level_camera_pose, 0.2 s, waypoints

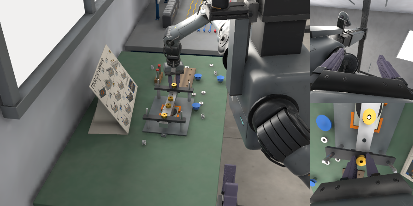R 53 1093 1765, 0 100 0, -99 0 -14, 27. L 156 713 711, 8 -95 31, -13 -32 -94, 94. Base. Camera 1191, -2 56 83, 100 4 0
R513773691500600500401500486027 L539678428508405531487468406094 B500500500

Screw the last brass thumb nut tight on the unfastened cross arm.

R513773691500600500400500494034
